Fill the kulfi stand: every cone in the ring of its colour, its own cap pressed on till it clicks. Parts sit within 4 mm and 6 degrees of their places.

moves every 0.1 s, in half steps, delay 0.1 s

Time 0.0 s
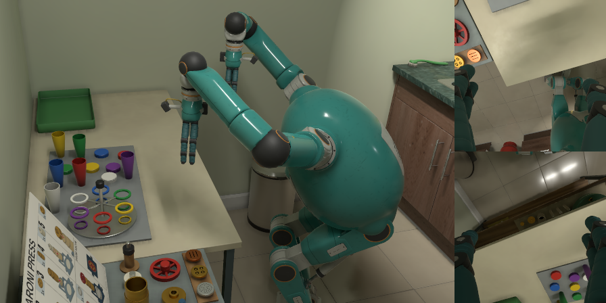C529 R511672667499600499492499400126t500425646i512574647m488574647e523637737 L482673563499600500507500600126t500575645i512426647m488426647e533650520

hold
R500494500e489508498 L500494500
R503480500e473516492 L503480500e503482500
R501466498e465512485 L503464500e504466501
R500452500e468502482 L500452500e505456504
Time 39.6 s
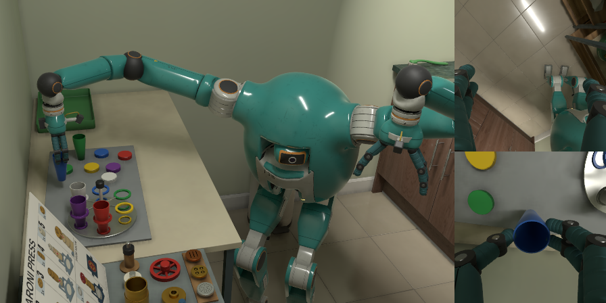C529 R380702593500600500546500411035t500474645i512526646m488527646e428649649 L600653497500600499409500541126t500575645i512426647m488426647e657630532

R579460452500466500500t500506499i500497500m500494499
R579464452500466500500t500505499
R580466451501466498500t500504499i500498499m500495499
R582472452501466498500t500504499i500498499m500496499e500490479
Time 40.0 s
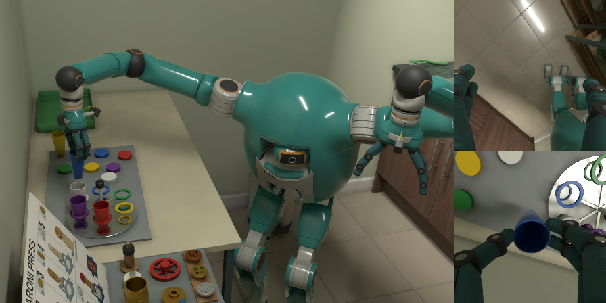C529 R397694583499600500567501426036t500473645i512526646m488527647e429647650 L600653497500600499409500541126t500575645i512426647m488426647e657630532

R579480452500468497500t500503499i500499499
R561500463498474499500i500499500
R537524479500482500500t500504499i500498500
R515524492t500505499i500497500m500495499
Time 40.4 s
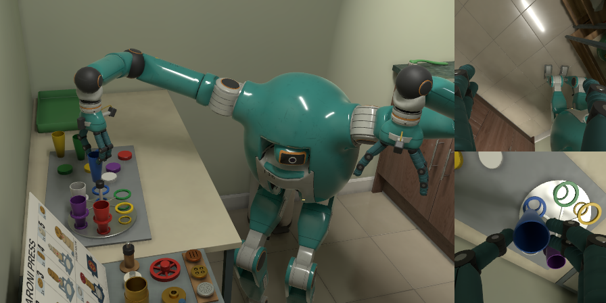C529 R412692574499600500581501441037t500473645i512527646m488527646e428645646 L600653497500600499409500541126t500575645i512426647m488426647e657630532

R503512497t500506499
R500504500500500497500i500496499m500494499
hold
R500500500i500497499
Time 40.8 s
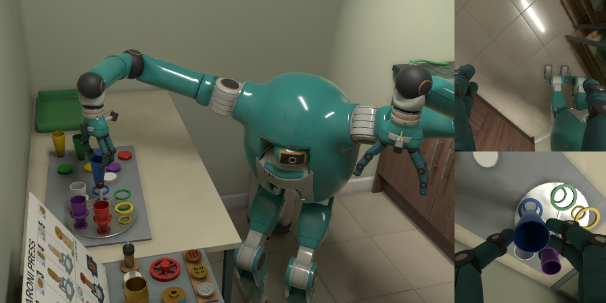C529 R413694573500600500582500443037t500473645i512526646m488527647e428646646 L600653497500600499409500541126t500575645i512426647m488426647e657630532

Rt500505499m500495499
R500500500t500504499i500498500
R499510502m500496499
R497524503501500498500
R499538502
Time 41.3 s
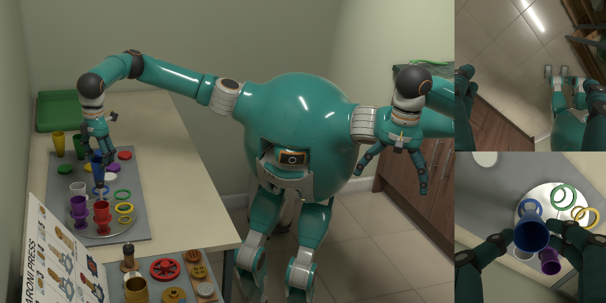C529 R413695573500600500582500443037t500473645i512526646m488527647e428646646 L600653497500600499409500541126t500575645i512426647m488426647e657630532

R500550500
R500548500t500503499i500498499
R499542502
R500530500
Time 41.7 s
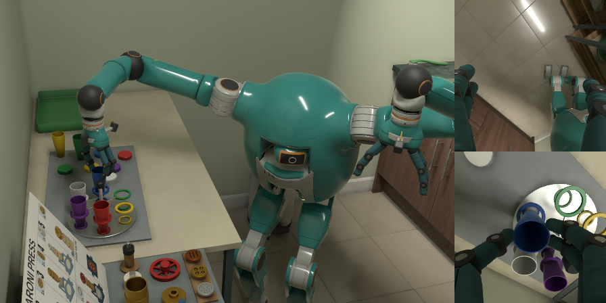C529 R413704573501600501582500443037t500473645i512526646m488527647e428648646 L600653497500600499409500541126t500575645i512426647m488426647e657630532

R500520500t500505499
R500514500t500506499i500497500m500495499
R502510501t500507499m500494499
hold
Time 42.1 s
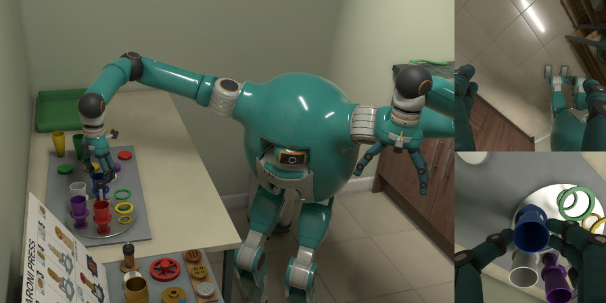C529 R413710573501600501582500443037t500473645i512526646m488527646e428648646 L600653497500600499409500541126t500575645i512426647m488426647e657630532

Rt500505499
Rm500495499
Rt500503499i500498499m500496499
Rt500502500m500497500
R498500499t500501500i500499500m500499500
Rt500499500i500501500m500501500
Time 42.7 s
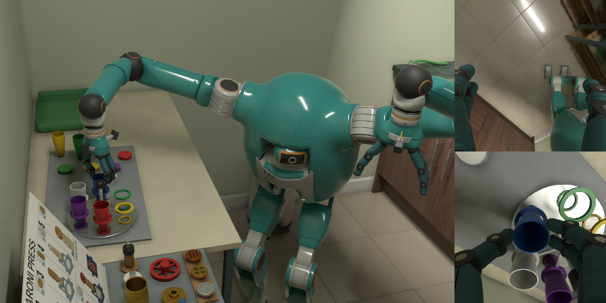C529 R413710574501600501582500443037t500473646i512526646m488527647e428648646 L600653497500600499409500541126t500575645i512426647m488426647e657630532

Rt500498500i500503501m500502500
R500500500t500497500i500504500m500504500
Rt500496500i500505500m500505500
R500494500t500494500i500505500m500505500
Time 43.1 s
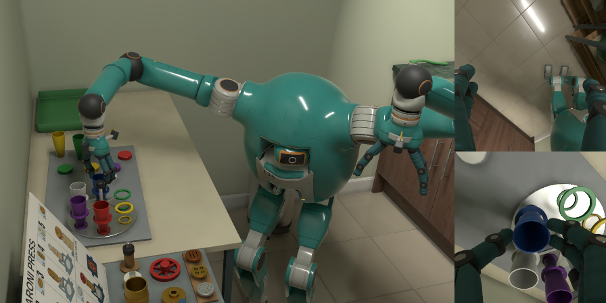C529 R413710573501600501582500443041t500471646i512529647m488529647e428648646 L600653497500600499409500541126t500575645i512426647m488426647e657630532

R499468504500502500500i500504500m500503500
R493442515
R479440545500504500500
R464456575500506500500
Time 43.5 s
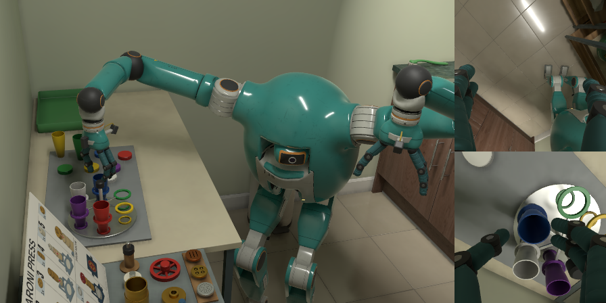C529 R412704575501600501582500443051t500465646i512533646m488534647e428647647 L600653497500600499409500541126t500575645i512426647m488426647e657630532

R455474594500506500500
R453486600500506500500
R453494600500508500500
R452498598502508501500e526500562
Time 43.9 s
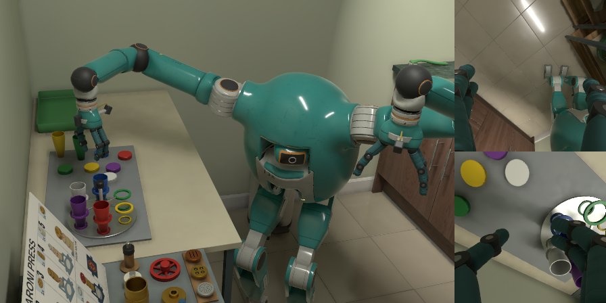C529 R403697593501600500579499439052t500465646i512534646m488534647e432645662 L600653498500600499409500541126t500575645i512426647m488426647e657630532

R452500598502506501500
R453500597500506500500
R452498601500508500500
R452500601499508502500
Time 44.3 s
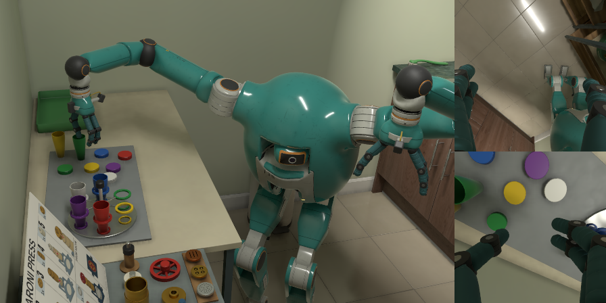C529 R393697614501600500576500435052t500465646i512534646m488534647e437644674 L600653497500600499409500541126t500575645i512426647m488426647e657630532

R453506600500506503500
R455514594502506501500e515506526
R466526569500506500500
R480538541500504500500
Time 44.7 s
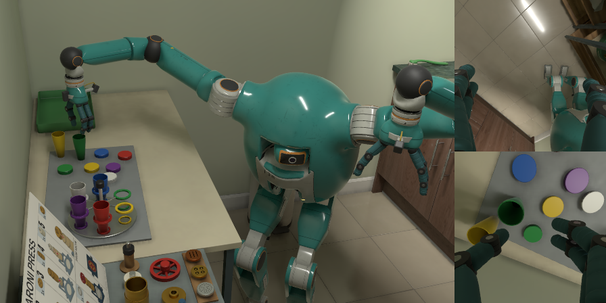C529 R383698636500600500573500431052t500465646i512534646m488534647e442644681 L600653497500600499409500541126t500575645i512426647m488426647e657630532

R493530518
R496512505
R500502500
hold
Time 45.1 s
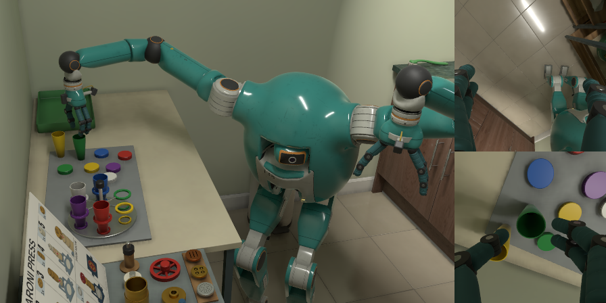C529 R380704641500600500571500430052t500465646i512534646m488534647e443645682 L600653497500600499409500541126t500575645i512426647m488426647e657630532

R500500500
hold
R500504500
R500518500
R500534500
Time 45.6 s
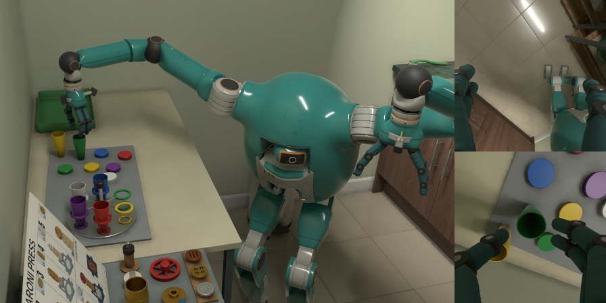C529 R380704641500600500571500430052t500465646i512534646m488534647e443645682 L600653497500600499409500541126t500575645i512426647m488426647e657630532

R500540500
R500534500
R500520500
hold
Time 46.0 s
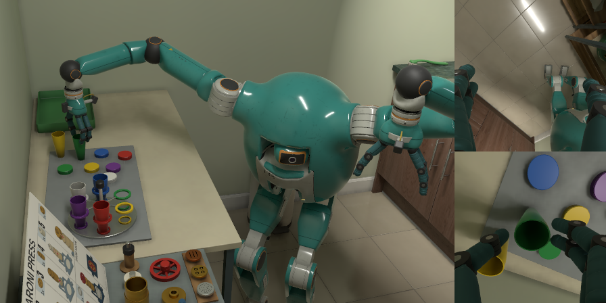C529 R380712641500600500571500430052t500465646i512534646m488534647e442645682 L600653497500600499409500541126t500575645i512426647m488426647e657630532

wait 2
R500502500t500505500i500495500m500495500
hold
Rt500505500i500495500m500495500
Rt500505500i500495500m500495500
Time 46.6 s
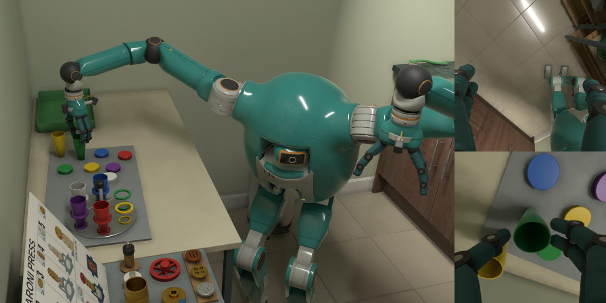C529 R380712641500600500571500430046t500468646i512531647m488531647e442645682 L600653497500600499409500541126t500575645i512426647m488426647e657630532

Rt500508498i500494499m500494499
R501496498t500503500i500497500m500498500
R509474492t500505499i500497499m500496499
R524452481t500509497i500494498m500493498
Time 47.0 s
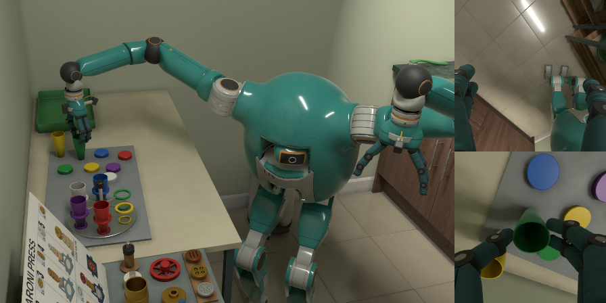C529 R380712641500600500571500430038t500472645i512527646m488527647e442645682 L600653497500600499409500541126t500575645i512426647m488426647e657630532

R548448460t500511497i500492498m500491498
R570458441t500509497i500494498m500493498e512498513
R582468431i500493499m500492498e508502509
R583474429t500508498i500494499e502500501
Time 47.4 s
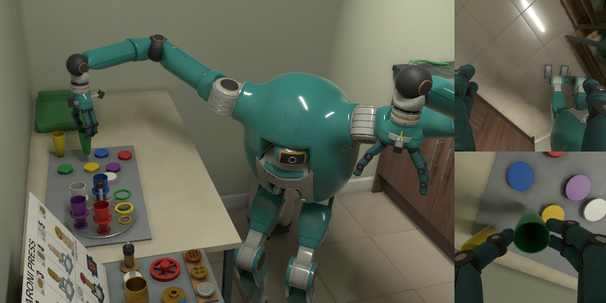C529 R390703633500600500571500430036t500473645i512526646m488527646e444644684 L600653497500600499409500541126t500575645i512426647m488426647e657630532

R581478425e494498492
R577480421m500493499e484498478
R571478416e475500465
R565478410
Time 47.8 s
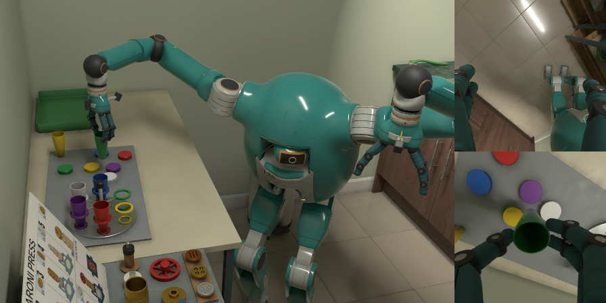C529 R407697617500600500571500430036t500473645i512526646m488527646e443644683 L600653497500600499409500541126t500575645i512426647m488426647e657630532

R557478407500500500500t500507498
R551480401i500495499m500494498
R544480398
R540480397t500507499
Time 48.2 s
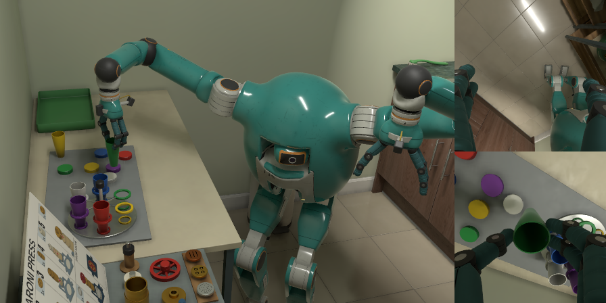C529 R420692598499600500571501430036t500473645i512526646m488527647e436644670 L600653497500600499409500541126t500575645i512426647m488426647e657630532

R537486394m500494499
R533494399t500508498i500494499m500493499
R524514423m500494499
R517530453t500507498i500495499
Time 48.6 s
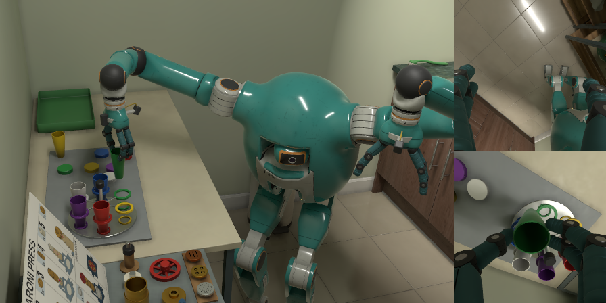C529 R428690575500600500571500430037t500473645i512526646m488527646e429645649 L600653497500600499409500541126t500575645i512426647m488426647e657630532

R508526478t500506499i500496499m500495499
R502512494t500505499
hold
Rt500505499i500497499m500496499
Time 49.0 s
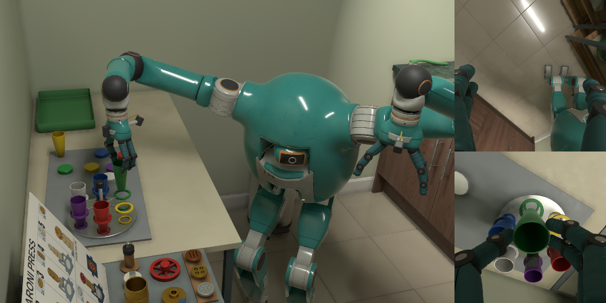C529 R430694569500600500571500430037t500473646i512526646m488527647e428647643 L600653497500600499409500541126t500575645i512426647m488426647e657630532

hold
hold
R501514498
R501528498
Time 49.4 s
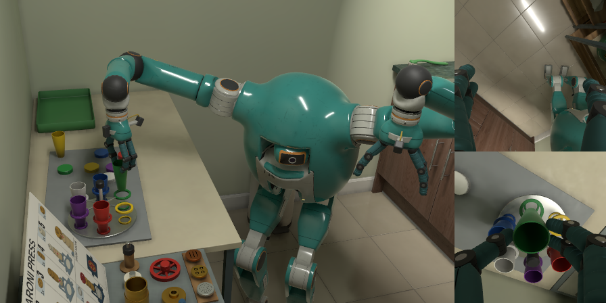C529 R430694569500600500571500430037t500472646i512527646m488527647e428647643 L600653497500600499409500541126t500575645i512426647m488426647e657630532

R503542500
R502548501
R500548500
R498540499m500495499
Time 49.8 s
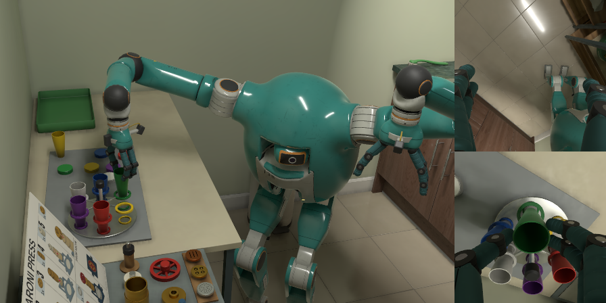C529 R431702569500600500571500430037t500472646i512527646m488527647e427648643 L600653497500600499409500541126t500575645i512426647m488426647e657630532

R500532500
R502522501
R500514500
R500508500
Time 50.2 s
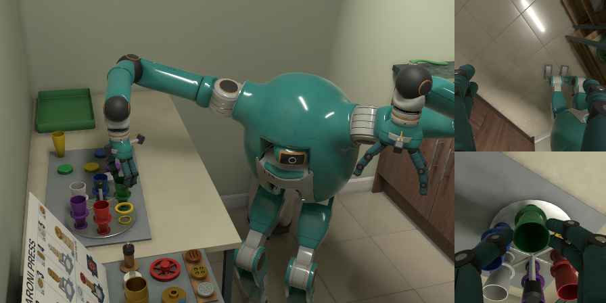C529 R431709569500600500571500430037t500472646i512527646m488527647e427649644 L600653497500600499409500541126t500575645i512426647m488426647e657630532

R500504500
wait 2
Rt500503500i500498500m500498500
R500498500t500499500i500499500m500499500
Rt500498500i500502500m500502500
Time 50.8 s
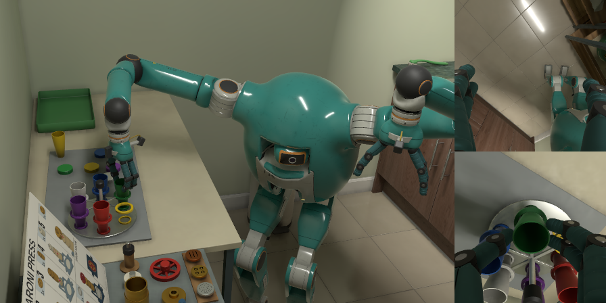C529 R431710569500600500571500430038t500472646i512527646m488527647e427649644 L600653497500600499409500541126t500575645i512426647m488426647e657630532

Rt500497500i500503500m500503500
Rt500497500i500505500m500504500
R499494502t500495500i500506500m500506500
R497470503i500504500
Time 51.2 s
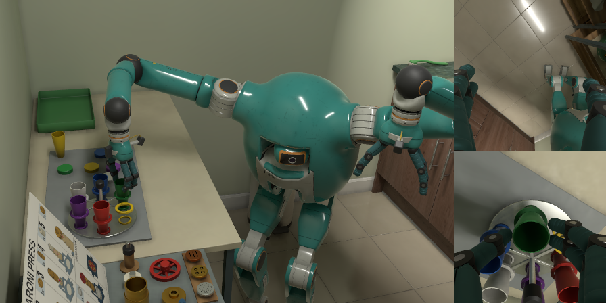C529 R431710569500600500571500430044t500469646i512530646m488530647e427649644 L600653497500600499409500541126t500575645i512426647m488426647e657630532

R491448508i500503500
R471444530
R451454556
R435470571
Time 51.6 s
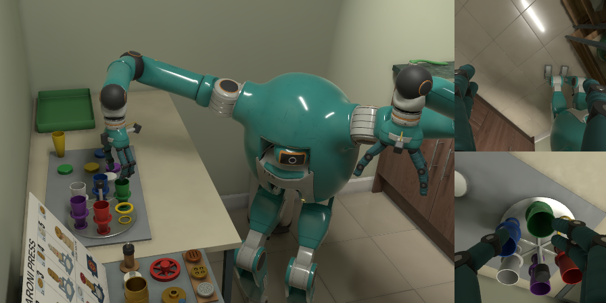C529 R426700573500600500571500430051t500465646i512533646m488534647e428648646 L600653497500600499409500541126t500575645i512426647m488426647e657630532

R433486574
R430494577
R430496577e518494553
R432498576
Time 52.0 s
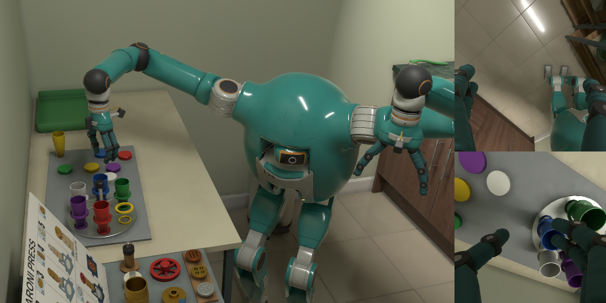C529 R412697589500600500571500430051t500465646i512534646m488534647e432644660 L600653497500600499409500541126t500575645i512426647m488426647e657630532

R432498576500500500500
R430500577
R430498577
R432498576
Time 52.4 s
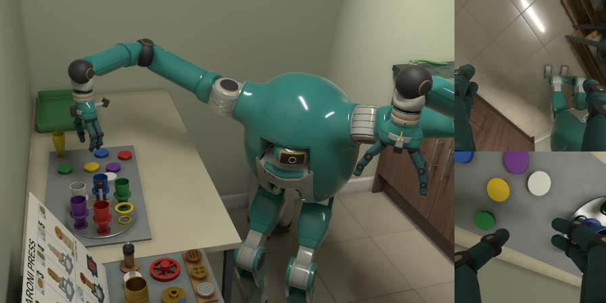C529 R397697606500600500571500430051t500465646i512534646m488534647e435644669 L600653497500600499409500541126t500575645i512426647m488426647e657630532

R430498577
R430498577500500500500
R430500577
R430500574
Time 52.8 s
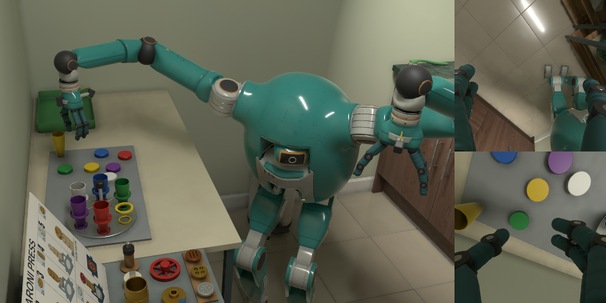C529 R381696623501600500571499430051t500465646i512534646m488534647e437643672 L600653497500600499409500541126t500575645i512426647m488426647e657630532

R431502573
R432508576
R434514573
R453526551
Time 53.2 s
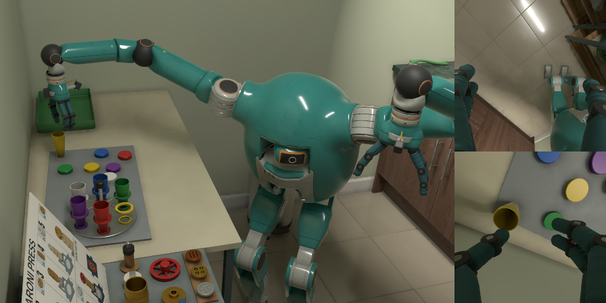C529 R367697639501600500571499430051t500465646i512534646m488534647e435644669 L600653497500600499409500541126t500575645i512426647m488426647e657630532

R471536530
R487528512
R496514505
R500504500
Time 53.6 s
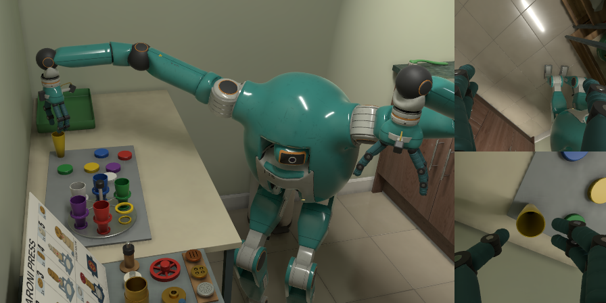C529 R361703644500600500571500430051t500465646i512534646m488534647e433646665 L600653497500600499409500541126t500575645i512426647m488426647e657630532

hold
hold
R500518500
R500536503
R500540503
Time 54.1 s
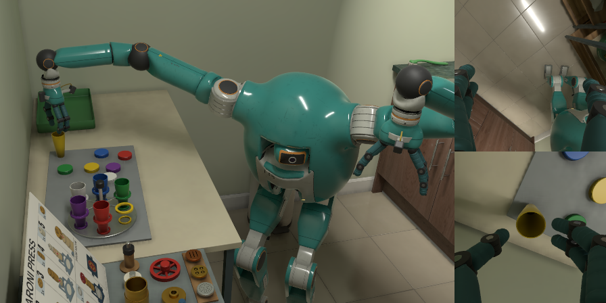C529 R361705644500600500571500430051t500465646i512534646m488534647e433646665 L600653497500600499409500541126t500575645i512426647m488426647e657630532

R500534500
R501520498
hold
R500500500
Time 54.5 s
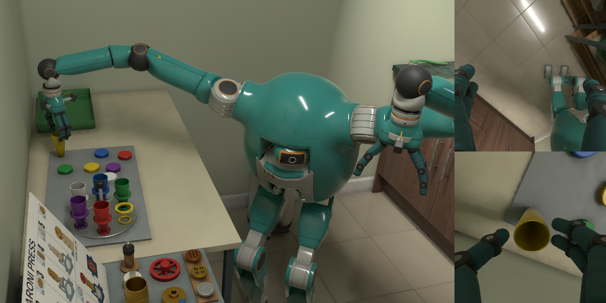C529 R361712645500600500571500430051t500465646i512534646m488534647e433646665 L600653497500600499409500541126t500575645i512426647m488426647e657630532

hold
Rt500505500i500496501m500496500
R500502500t500506500m500495500
Ri500495500m500495500
Rt500504500i500495500m500495500
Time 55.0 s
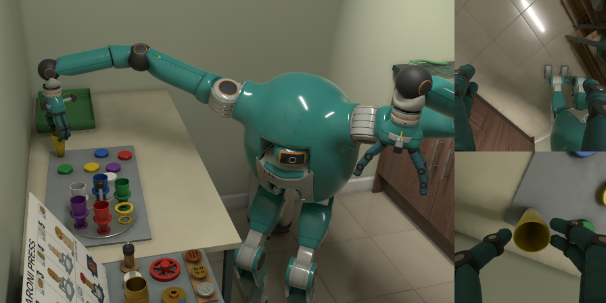C529 R361712645500600500571500430044t500469646i512531647m488531647e433646665 L600653497500600499409500541126t500575645i512426647m488426647e657630532

Rt500505499i500496499m500497499
Rt500511497i500492498m500492498
R501496498t500503499i500499499m500498499
R504472495t500505499i500497500m500496500
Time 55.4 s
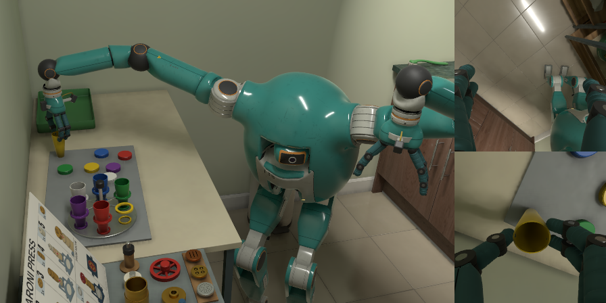C529 R361712645500600500571500430036t500474645i512527646m488528646e433646665 L600653497500600499409500541126t500575645i512426647m488426647e657630532

R512448486t500506498i500495499m500494499e507498514
R529440464
R547444440t500506499
R557456428t500505499
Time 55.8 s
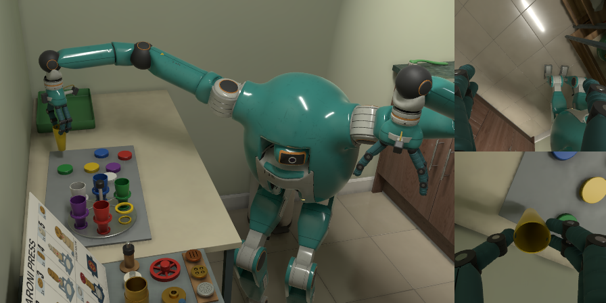C529 R365702639500600500571500430036t500474645i512526646m488528646e434646667 L600653497500600499409500541126t500575645i512426647m488426647e657630532

R561466421
R562474419t500506499
R562478419i500496500m500495499
R562478419
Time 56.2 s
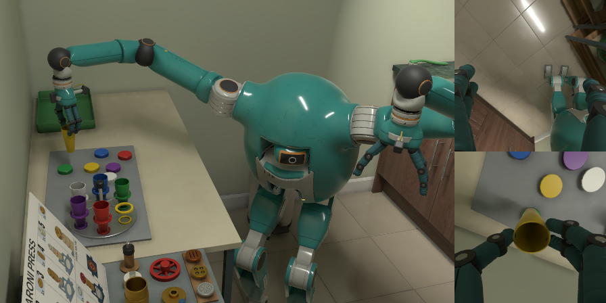C529 R379695622500600500571500430036t500474645i512526646m488527646e436644670 L600653497500600499409500541126t500575645i512426647m488426647e657630532

R564478420t500505499i500497500
R564478420t500504499i500498499m500497499
R564476418t500503499
R564476418t500502500i500499500m500498500
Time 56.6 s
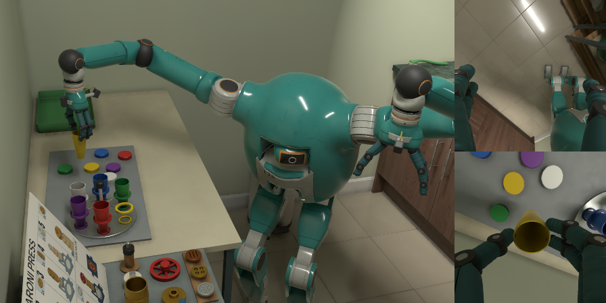C529 R393690605500600500571500430036t500474646i512527647m488528646e435643667 L600653497500600499409500541126t500575645i512426647m488426647e657630532

R564478418500500500500
R562478419t500503499i500498500m500497500
R562478419
R564476418t500502499m500498499
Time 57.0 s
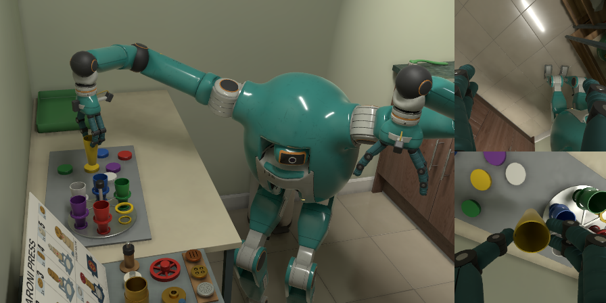C529 R406685588499600500571501430037t500473646i512527647m488528647e431644658 L600653497500600499409500541126t500575645i512426647m488426647e657630532

R564476418i500499499e487502430
R564478418e491498426
R562480419t500504499i500498499m500497499e495496424
R562490419t500506498i500496499m500495499e499498422
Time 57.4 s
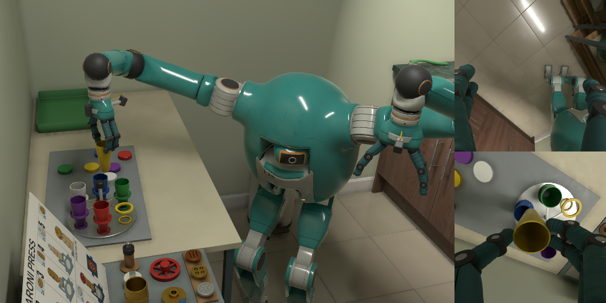C529 R420680570500600500571500430037t500473645i512527646m488528646e428645643 L600653497500600499409500541126t500575645i512426647m488426647e657630532

R561502421t500508498i500494499m500493499e502500425
R556530429t500508498
R544556443i500494499m500493499
R525568469
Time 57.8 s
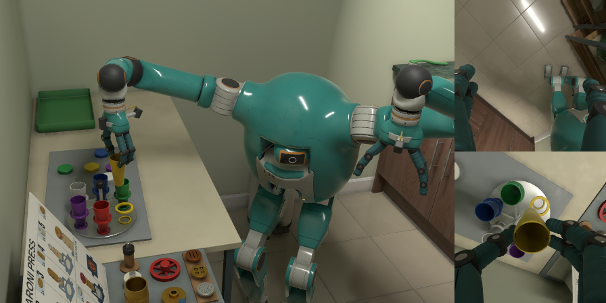C529 R433683554500600500571500430036t500474645i512526646m488527646e428645627 L600653497500600499409500541126t500575645i512426647m488426647e657629532

R511562488t500506499i500495499m500494499
R503540497i500496499m500495499
R500516500t500505499i500497499
Rt500505499m500497500
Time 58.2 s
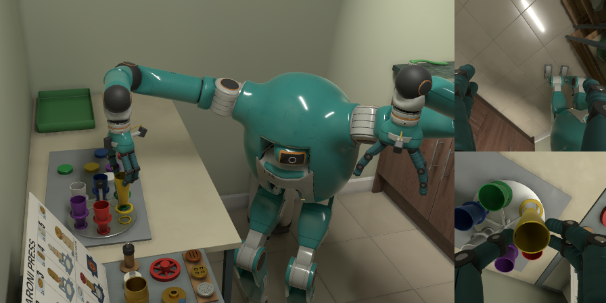C529 R435694551500600500571500430036t500473645i512526646m488527646e428649624 L600653497500600499409500541126t500575645i512426647m488426647e657630532

Rt500504499i500498500
hold
Rt500503499i500498500
R500502500m500497499
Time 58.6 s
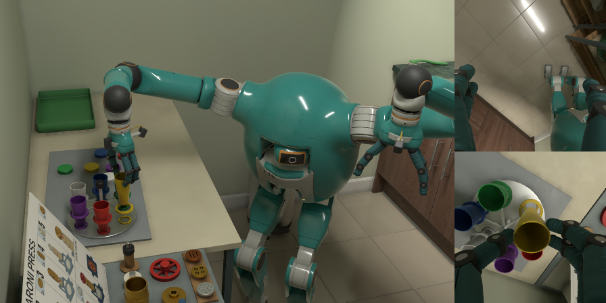C529 R435694551500600500571500430037t500473645i512527646m488528647e428649625 L600653497500600499409500541126t500575645i512426647m488426647e657630532

R499514502t500502499
R499528502499500502500t500502500i500498500
R499542502t500503499
R500550500t500505499i500497499m500496499
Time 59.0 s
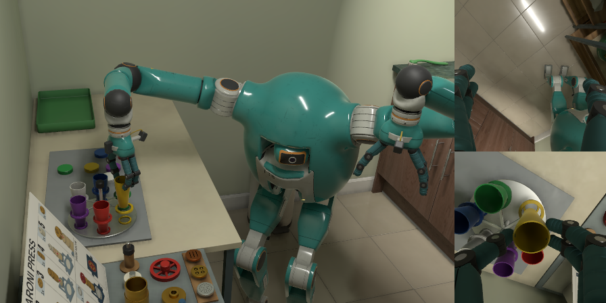C529 R435698552499600499571500430037t500473645i512526647m488527647e427650625 L600653497500600499409500541126t500575645i512426647m488426647e657630532

R500548500
R500542500
R500530500
R500522500e500498503
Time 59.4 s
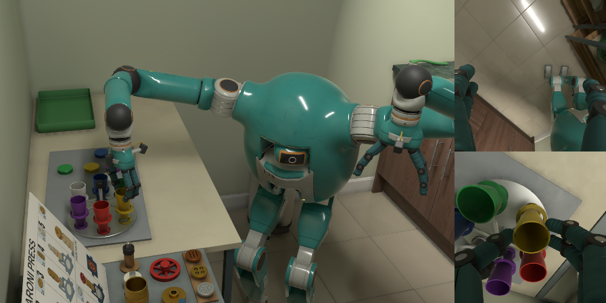C529 R435708552499600499571500430036t500473645i512526646m488527647e427653626 L600653497500600499409500541126t500575645i512426647m488426647e657630532

R500514500
R500508500
hold
hold
Rt500504500
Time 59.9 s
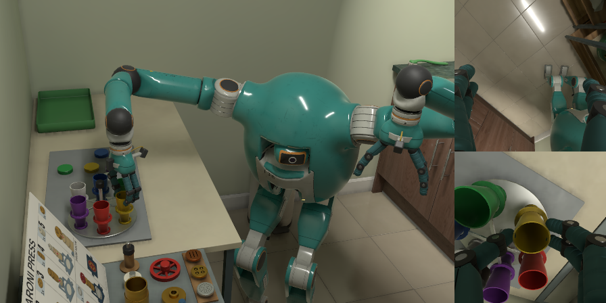C529 R435710551499600499571500430037t500473646i512526646m488527646e427653626 L600653497500600499409500541126t500575645i512426647m488426647e657630532

R500500500t500501500i500499500m500499500
Rt500499500i500501500m500501500
Rt500498500i500502500m500502500
Rt500497500i500504500m500504500
R499496502t500496500i500505500m500505500
R499470502t500491500i500508500m500508500
R498446509i500507500m500506500
R491442537500498500500
